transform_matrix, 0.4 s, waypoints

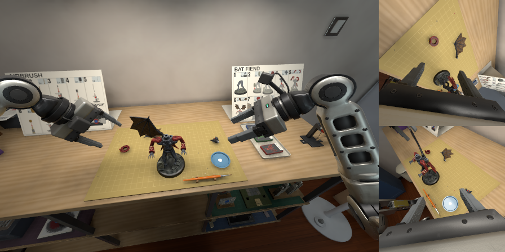R 415 -137 198, 23 67 -71, 94 -33 0, 85. L 435 277 158, 32 -37 -87, 62 -61 49, 82. Base. Head 0 40. Camera 125 0 453, 76 0 -64, 0 -100 0
right matrix: 0.232 0.945 0.231 0.415 0.668 -0.328 0.669 -0.137 0.707 -0.001 -0.707 0.198; gripper: 0.085
left matrix: 0.712 0.625 0.321 0.435 0.702 -0.610 -0.369 0.277 -0.034 0.488 -0.872 0.158; gripper: 0.082
base: 0.000 0.000 0.000
head: 0.001 0.701

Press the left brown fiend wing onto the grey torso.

right matrix: 0.232 0.945 0.231 0.415 0.667 -0.327 0.669 -0.137 0.708 -0.002 -0.706 0.198
left matrix: 0.411 0.893 0.184 0.542 0.911 -0.400 -0.098 0.240 -0.014 0.208 -0.978 0.093
